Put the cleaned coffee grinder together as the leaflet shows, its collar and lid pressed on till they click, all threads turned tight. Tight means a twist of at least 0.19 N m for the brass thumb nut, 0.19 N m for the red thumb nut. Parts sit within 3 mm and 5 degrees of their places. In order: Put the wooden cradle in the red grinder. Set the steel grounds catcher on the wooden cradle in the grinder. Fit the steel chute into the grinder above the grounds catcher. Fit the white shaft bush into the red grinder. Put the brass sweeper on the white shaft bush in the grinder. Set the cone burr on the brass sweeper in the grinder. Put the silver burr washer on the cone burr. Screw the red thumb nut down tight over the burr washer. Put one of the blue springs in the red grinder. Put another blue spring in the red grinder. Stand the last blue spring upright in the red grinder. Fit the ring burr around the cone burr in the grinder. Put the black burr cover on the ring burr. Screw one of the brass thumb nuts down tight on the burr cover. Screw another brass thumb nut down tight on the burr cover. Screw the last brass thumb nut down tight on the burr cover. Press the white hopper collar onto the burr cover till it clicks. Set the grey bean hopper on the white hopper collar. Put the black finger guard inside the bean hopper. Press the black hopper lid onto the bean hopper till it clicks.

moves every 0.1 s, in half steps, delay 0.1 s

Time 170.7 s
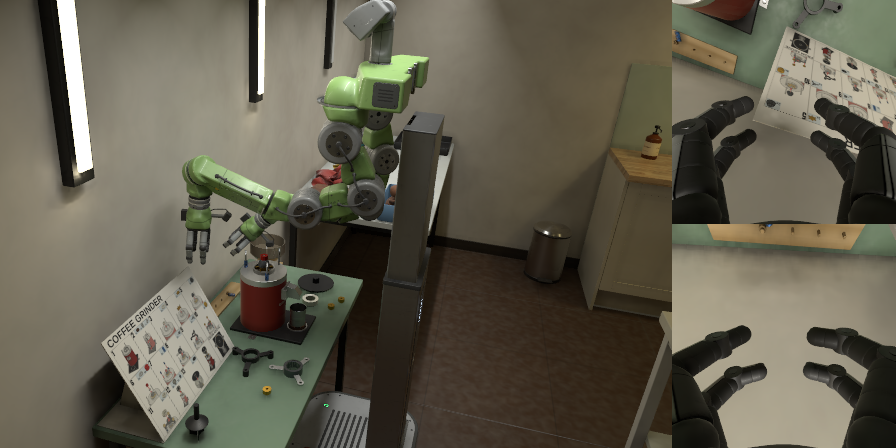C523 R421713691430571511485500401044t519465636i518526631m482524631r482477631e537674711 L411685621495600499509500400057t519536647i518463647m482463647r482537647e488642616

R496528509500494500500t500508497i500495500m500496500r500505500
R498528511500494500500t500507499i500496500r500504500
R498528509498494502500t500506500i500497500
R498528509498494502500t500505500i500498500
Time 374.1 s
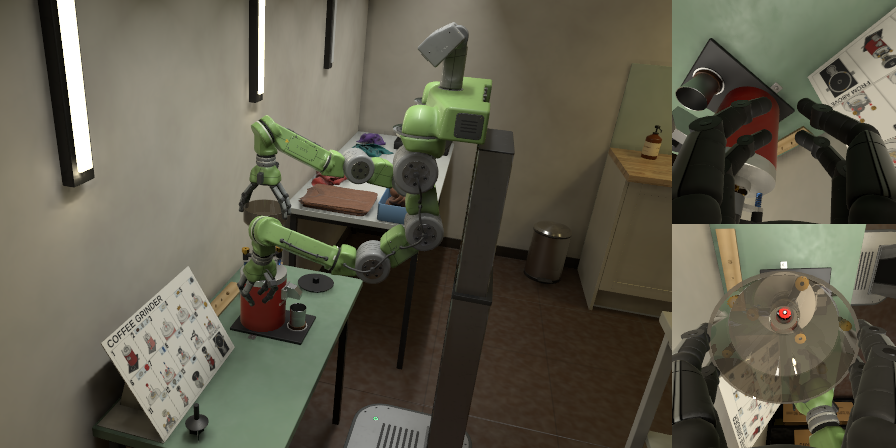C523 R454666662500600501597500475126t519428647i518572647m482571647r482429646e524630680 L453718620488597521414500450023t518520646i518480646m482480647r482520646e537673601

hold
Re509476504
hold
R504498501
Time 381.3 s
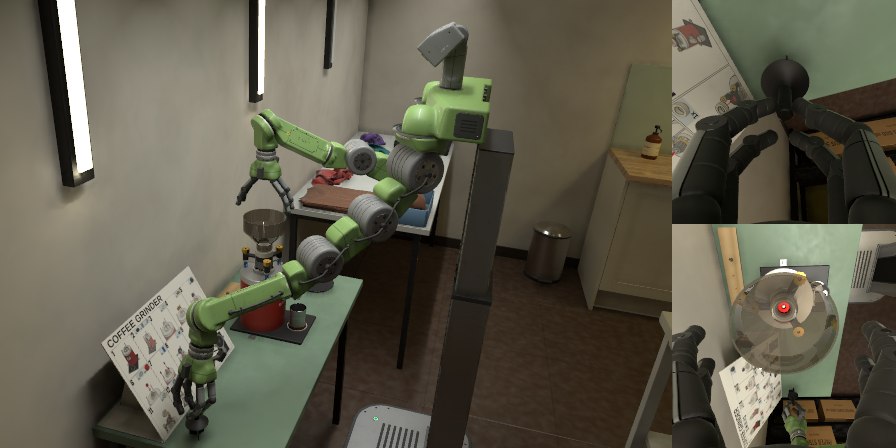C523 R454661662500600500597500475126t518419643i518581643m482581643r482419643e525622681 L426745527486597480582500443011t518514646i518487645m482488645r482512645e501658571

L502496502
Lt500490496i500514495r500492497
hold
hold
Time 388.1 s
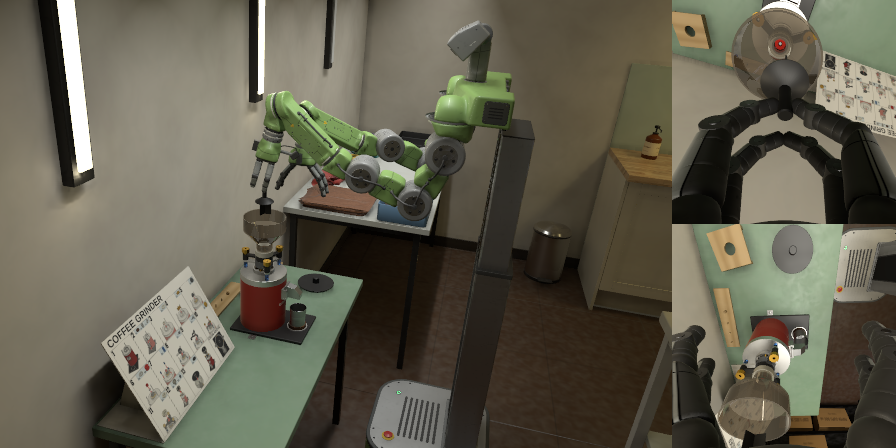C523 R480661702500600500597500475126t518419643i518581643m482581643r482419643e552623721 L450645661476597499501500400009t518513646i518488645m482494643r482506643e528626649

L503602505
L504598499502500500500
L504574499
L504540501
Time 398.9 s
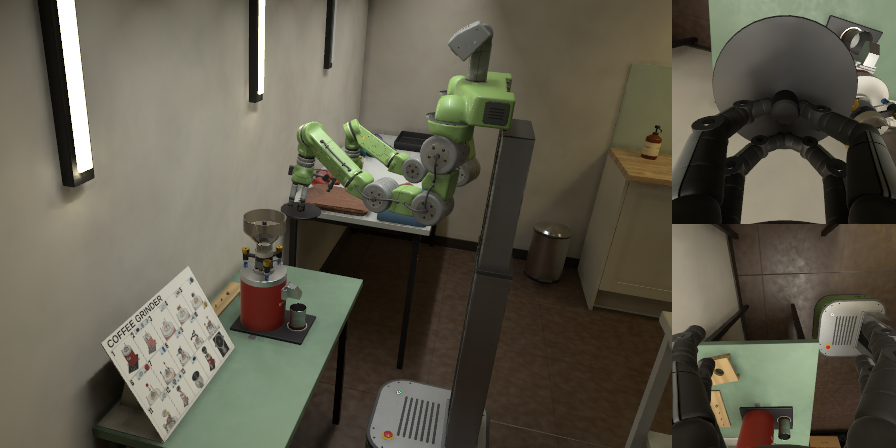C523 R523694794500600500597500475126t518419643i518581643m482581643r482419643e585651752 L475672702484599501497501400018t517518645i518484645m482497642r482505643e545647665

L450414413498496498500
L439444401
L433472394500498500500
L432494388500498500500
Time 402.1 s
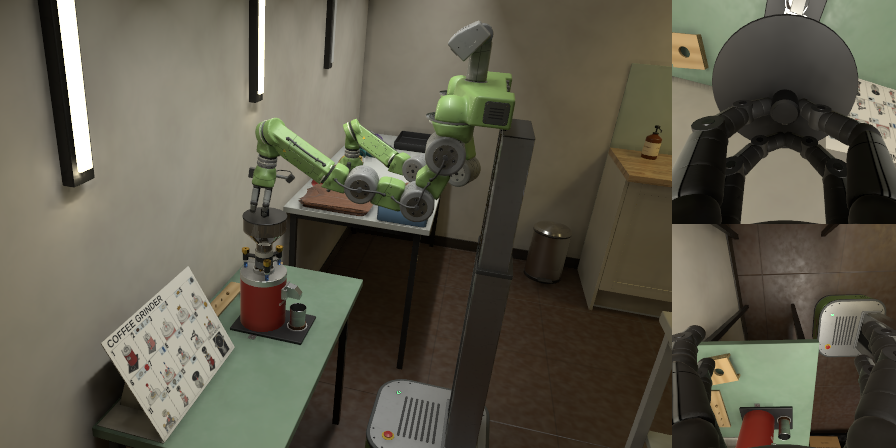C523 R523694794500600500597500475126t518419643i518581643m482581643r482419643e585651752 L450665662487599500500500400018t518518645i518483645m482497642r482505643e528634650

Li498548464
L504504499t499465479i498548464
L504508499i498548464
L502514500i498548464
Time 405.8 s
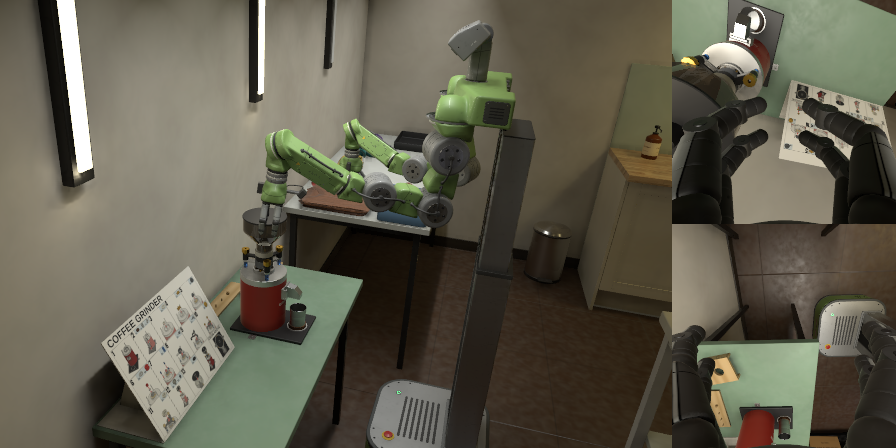C523 R523693794500600500597500475126t518419643i518581643m482581643r482419643e585651752 L462667627488599501500501400033t518525646i518476646m482476647r482524646e539634636

L539558391498500500500
L537556393498500502500
L534552406
L528542426
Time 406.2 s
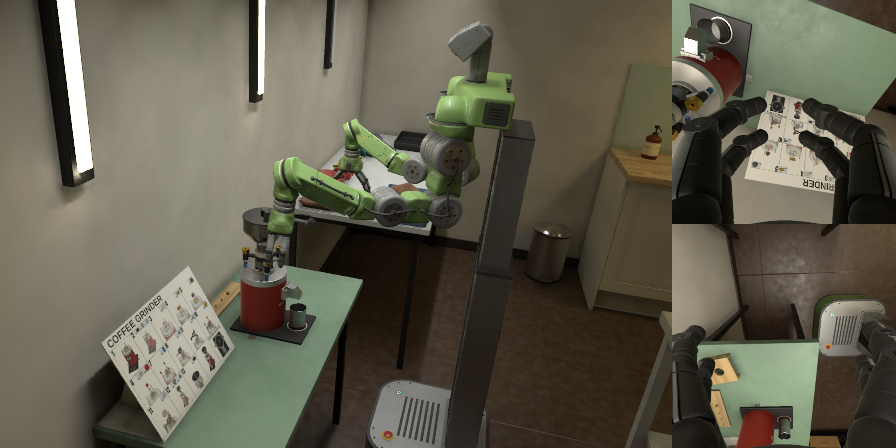C523 R523694794500600500597500475126t518419643i518581643m482581643r482419643e585652752 L469679604487599501500501400033t518525646i518476646m482476647r482524646e545642628

L518526455498498500500e509510488
L508510482e503502497
Le502498502
hold
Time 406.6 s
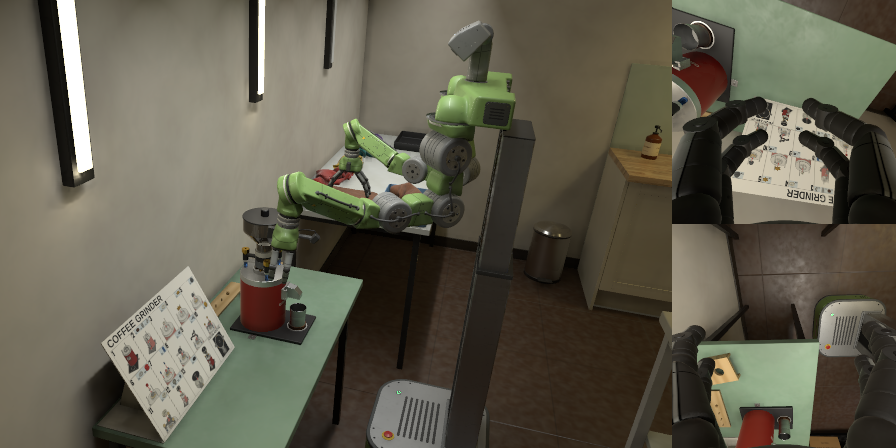C523 R523694794500600500597500475126t518419643i518581643m482581643r482419643e585651752 L472684596487599500501500400033t518525646i518476646m482476647r482524646e548645624

hold
hold
hold
R502498500
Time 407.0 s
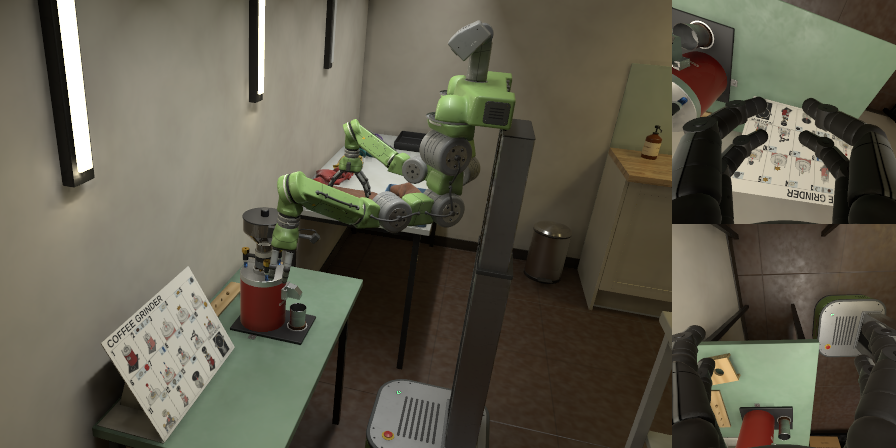C523 R523694794500600500597500475126t518419643i518581643m482581643r482419643e585651752 L472684596487599500501500400033t518525646i518476646m482476647r482524646e548645624

hold
hold
hold
hold
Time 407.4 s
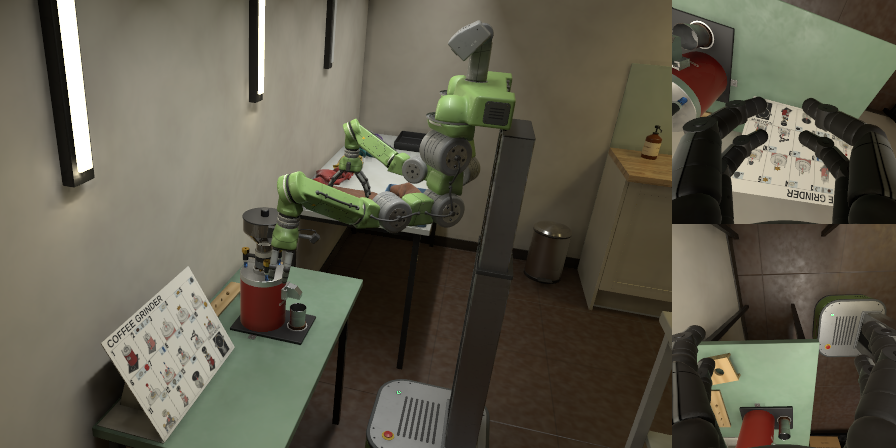C523 R523693794500600500597500475126t518419643i518581643m482581643r482419643e585651752 L472684596487599500501500400033t518525646i518476646m482476647r482524646e548645624

hold
hold
hold
hold
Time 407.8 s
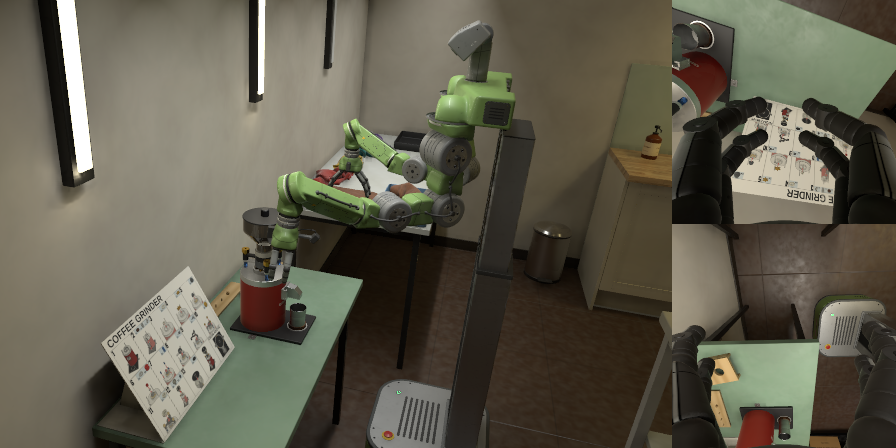C523 R523693794500600500597500475126t518419643i518581643m482581643r482419643e585651752 L472684596487599500501500400033t518525646i518476646m482476647r482524646e548645624

done
